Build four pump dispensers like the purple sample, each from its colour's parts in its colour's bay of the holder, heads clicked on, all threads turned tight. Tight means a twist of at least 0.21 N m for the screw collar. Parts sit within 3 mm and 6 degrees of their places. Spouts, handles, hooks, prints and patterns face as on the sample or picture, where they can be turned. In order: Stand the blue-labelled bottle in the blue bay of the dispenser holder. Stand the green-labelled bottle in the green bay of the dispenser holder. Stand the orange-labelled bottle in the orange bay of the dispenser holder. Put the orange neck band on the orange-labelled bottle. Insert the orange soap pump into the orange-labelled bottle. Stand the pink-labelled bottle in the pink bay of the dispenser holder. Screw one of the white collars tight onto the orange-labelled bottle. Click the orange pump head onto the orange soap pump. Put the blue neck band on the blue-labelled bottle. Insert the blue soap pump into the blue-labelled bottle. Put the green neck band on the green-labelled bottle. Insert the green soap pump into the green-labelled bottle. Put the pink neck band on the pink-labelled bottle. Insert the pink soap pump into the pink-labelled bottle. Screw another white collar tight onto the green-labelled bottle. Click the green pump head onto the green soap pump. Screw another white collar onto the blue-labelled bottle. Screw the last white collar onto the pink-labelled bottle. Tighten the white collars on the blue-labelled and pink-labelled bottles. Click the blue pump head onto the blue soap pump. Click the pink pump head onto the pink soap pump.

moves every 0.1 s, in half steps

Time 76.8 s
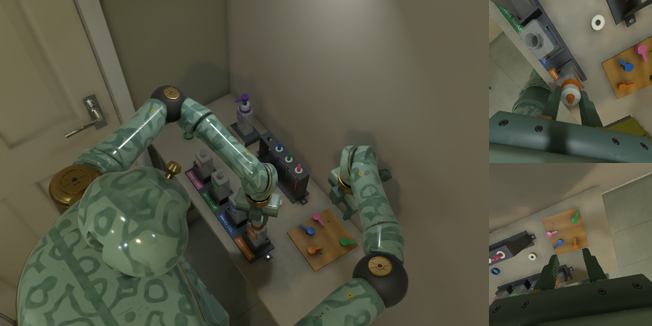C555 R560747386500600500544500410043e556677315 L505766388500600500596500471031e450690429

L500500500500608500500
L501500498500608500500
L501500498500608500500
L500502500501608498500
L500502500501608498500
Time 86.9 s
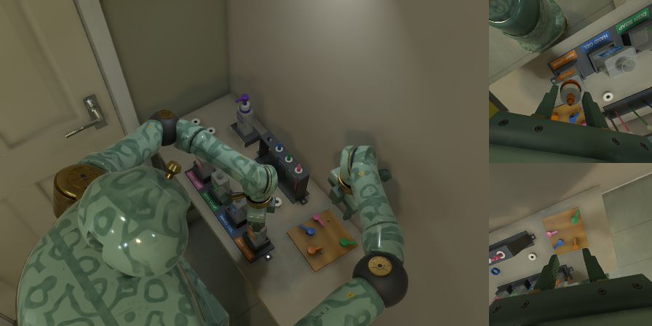C555 R560747386500600500544500410043e556677315 L505768388500600500513500599043e444710427

L498500499500394500500
L500498500500394500500
L500498500500394500500
L498498499500394500500
L498498499500396500500
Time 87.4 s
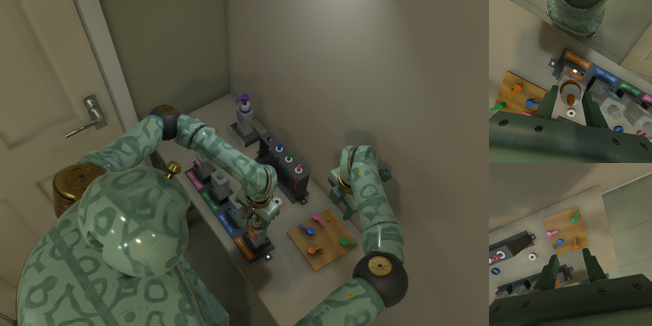C555 R560747386500600500544500410043e556677315 L505768388500600500418500558043e445706428

L501500498500394500500
L500500500500394500500
L498498499500394500500
L498498499500394500500e504492501
L499500497499394502500
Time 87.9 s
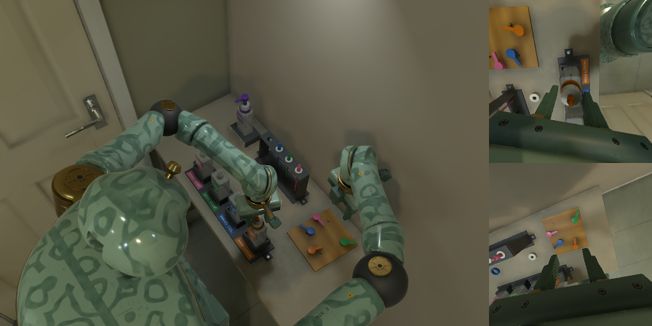C555 R560747386500600500544500410043e556677315 L505768388500600500404500474043e446702429

L500500500499394502500
L500498500500394500500
L498498499500394500500
L498498499500392500500
L500500500500392500500
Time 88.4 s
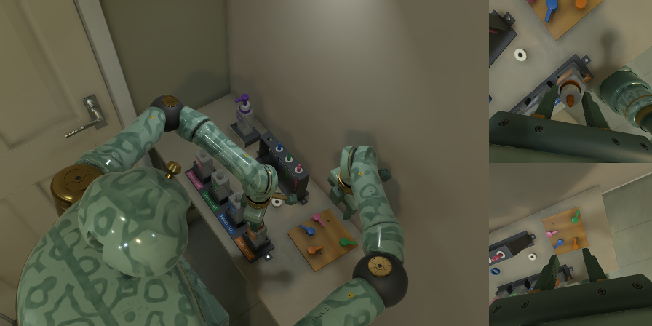C555 R560747386500600500544500410043e556677315 L505768388500600500478500402043e448698429

L500500500500392500500
L498498499500394500500
L498498499500394500500
L500498500500416500500e503494499
L500500500500460500500
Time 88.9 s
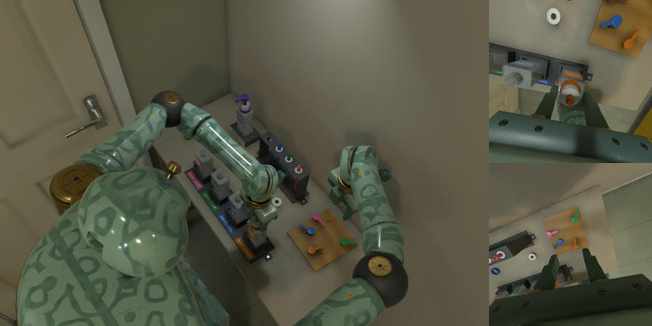C555 R560747386500600500544500410043e556677315 L505768388500600500559500419043e449694429

L498500499
hold
L498500499500500500476
hold
hold
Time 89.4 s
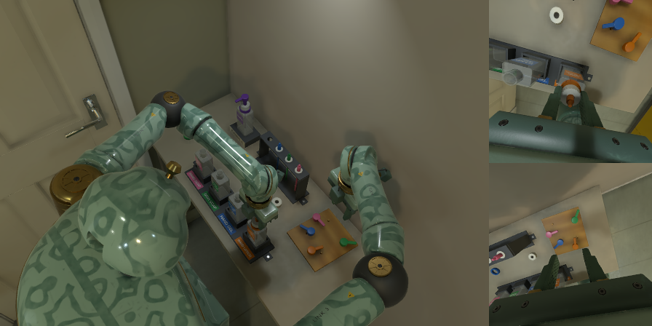C555 R560747386500600500544500410043e556677315 L505768388500600500560500420031e449694429

hold
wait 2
L500498500500546500500
L500500500500592500500
L500500500500610500500
L500500500500614500500
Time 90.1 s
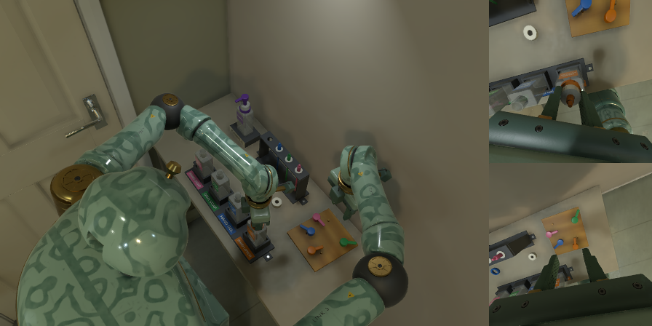C555 R560747386500600500544500410043e556677315 L505768388500600500501500400031e448696429

L500500500500614500500
L500500500501614498500
L500500500501614498500
L500500500501612498500
L501500498500612500500
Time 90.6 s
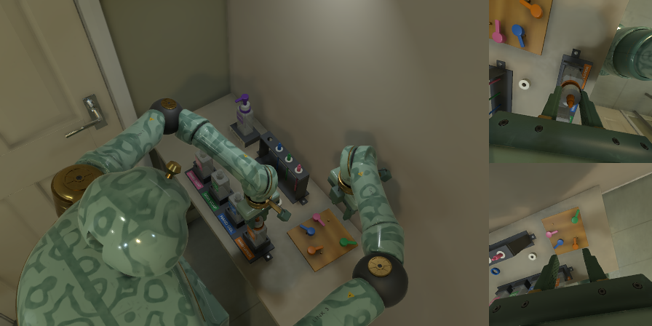C555 R560747386500600500544500410043e556677315 L505768388500600500414500449031e447700429

L501500498500612500500
L500500500501612498500
L500500500501612498500
L500500500501612498500
L500500500500614500500e493522495
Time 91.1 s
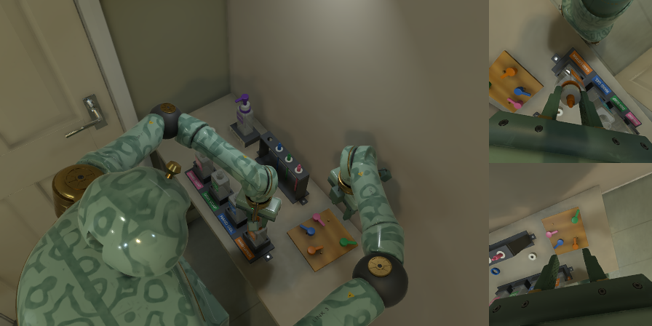C555 R560747386500600500544500410043e556677315 L505768388500600500408500539031e446704428

L500500500500614500500
L501500498500614500500
L501500498499612497500
L500500500499612497500
L498500499498612499500
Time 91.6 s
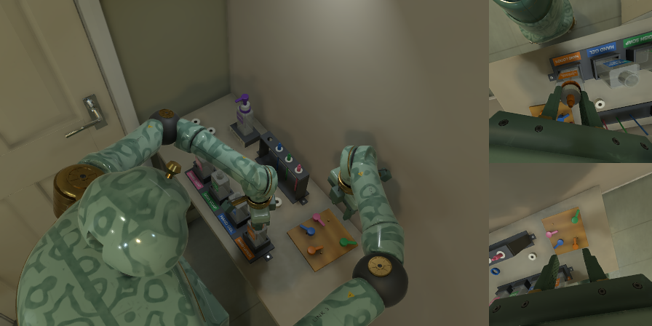C555 R560747386500600500544500410043e556677315 L505768388500600500498500600031e445709427

L501500498500612500500
L501500498500614500500
L498500499500606500500
L498500499499566497500
L500500500500524500500
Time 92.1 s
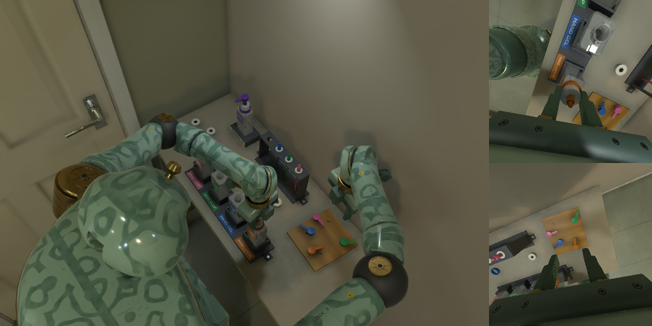C555 R560747386500600500544500410043e556677315 L505768388500600500571500570031e444712426

L501500498500504500500
hold
hold
L500500500500500500512
hold
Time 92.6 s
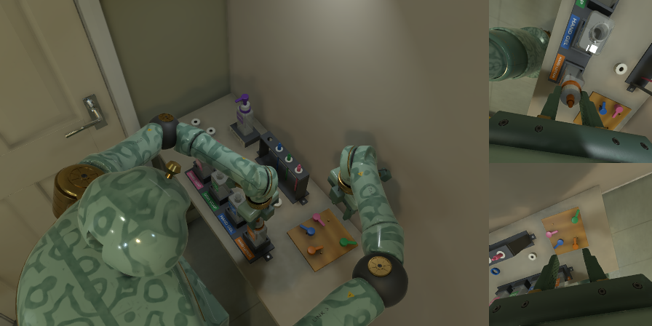C555 R560747386500600500544500410043e556677315 L505768388500600500572500570033e444712426

hold
hold
L498498499498492499500
L498498499500456500500
L498498499500414500500
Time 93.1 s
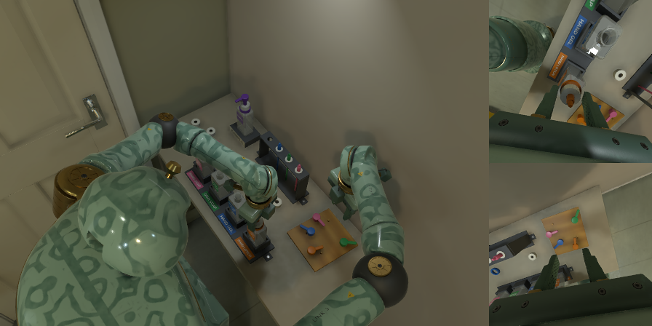C555 R560747386500600500544500410043e556677315 L505768388500600500562500578043e444712426

L500500500500394500500e502492504
L500500500500390500500
L498498499500390500500
L498498499501390498500
L500498500500390500500
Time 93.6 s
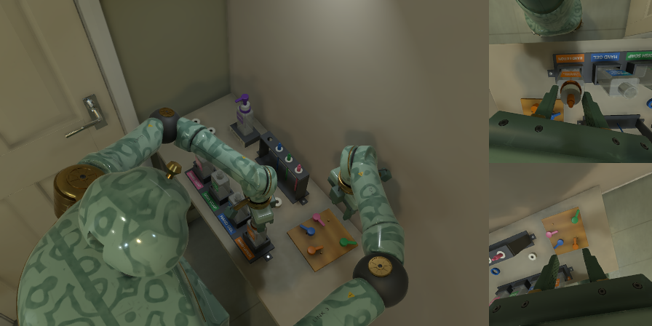C555 R560747386500600500544500410043e556678315 L505768388500600500467500594043e445708427

L500498500500392500500
L498500499500390500500
L499500497500390500500
L498498499500390500500e506492499
L500498500500390500500
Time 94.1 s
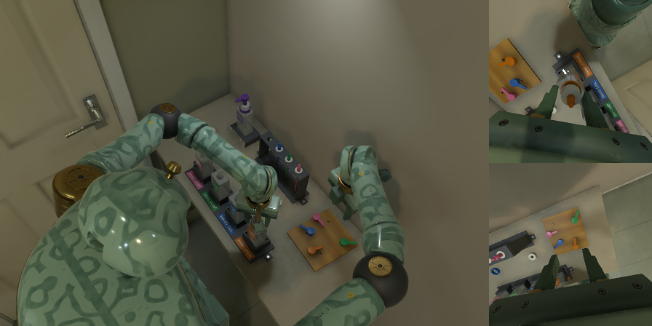C555 R560747386500600500544500410043e556678315 L505768388500600500403500523043e446704428

L498500499500392500500
L500500500500392500500
L501498498500390500500
L498498499500390500500
L498498499500390500500
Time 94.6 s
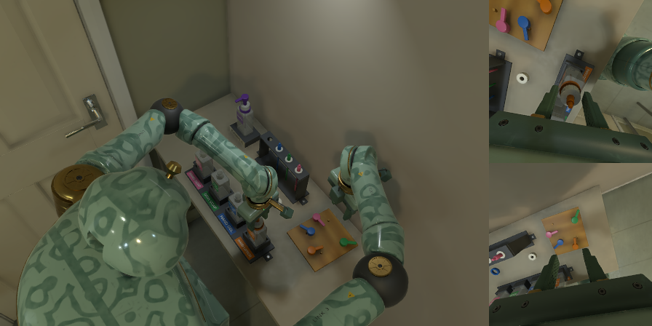C555 R560747386500600500544500410043e556678315 L505768388500600500436500423043e447700429

L500500500498390499500
L500500500498390499500
L500498500500390500500
L498498499500390500500
L498498499500398500500
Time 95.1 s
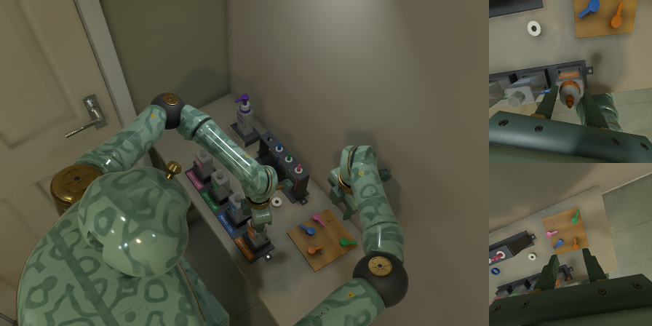C555 R560747386500600500544500410043e556677315 L505768388500600500522500402043e449696429

L498500499500436500500e500498500
hold
L500500500500496500500
L500498500500500500476
hold
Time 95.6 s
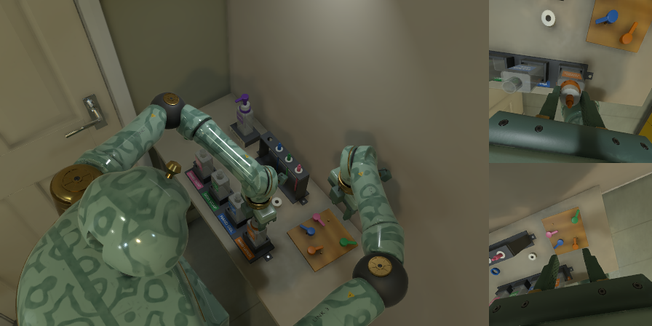C555 R560747386500600500544500410043e556677315 L505768388500600500549500413031e449695429

hold
hold
L500500500500508500500
L500500500500546500500
L498500499500588500500
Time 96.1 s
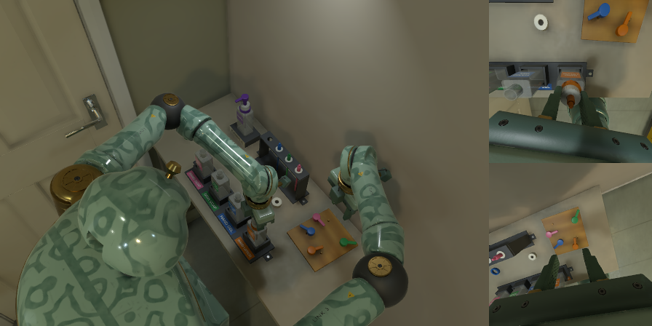C555 R560747386500600500544500410043e556677315 L505768388500600500528500404031e449696429

L498500499500610500500
L500500500500614500500
L500500500500614500500
L500500500500612500500
L500500500501614498500
